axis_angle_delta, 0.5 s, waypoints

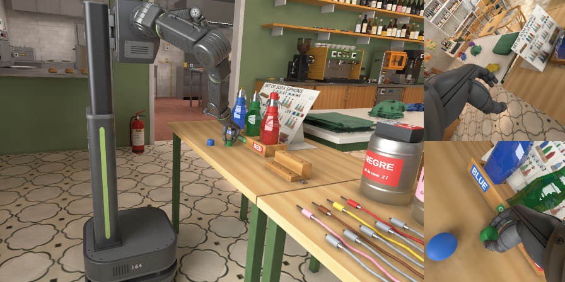R 418 -244 773, 0 0 -100, 94 34 0, 28, tips 13 18 104, 20 58 105, 5 58 105, -8 34 53, -18 33 48. L 544 300 1204, 0 -1 -100, -90 44 0, 44, tips 13 -11 104, 20 -68 106, 6 -67 105, -9 -34 56, -18 -33 50. Base. Camera -160 -1330 1123, 40 88 -28, 92 -40 5

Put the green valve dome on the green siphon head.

right position: 0.0 -0.1 8.6; gripper: 1.2; thumb: 0.0 1.4 -0.3; index: -0.1 -0.9 -0.2; middle: 0.0 -0.8 -0.2; ring: 0.0 0.0 -0.4; little: 0.0 0.0 -0.3
left position: 0.0 0.0 0.0; thumb: 0.0 0.0 0.0; index: 0.0 0.0 0.0; middle: 0.0 0.0 0.0; ring: 0.0 0.0 0.0; little: 0.0 0.0 -0.1
base: 0.0 0.0 0.0
